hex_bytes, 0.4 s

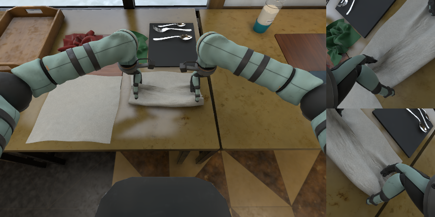R 120 508 326, 0 82 -57, -1 57 82, 73, tips 13 -1 105, 18 84 103, 5 85 103. L -96 510 339, 1 82 -57, 0 -57 -82, 71, tips 13 0 104, 16 -82 103, 4 -84 102. Base. Head 0 52. Camera 543, 0 89 46, 100 0 0

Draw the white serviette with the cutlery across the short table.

8837687125F588980623B80080080080177082E7E978381E84D8B1718A0488E8131CD80080080081189F83E7FD87E8328048027FF800800
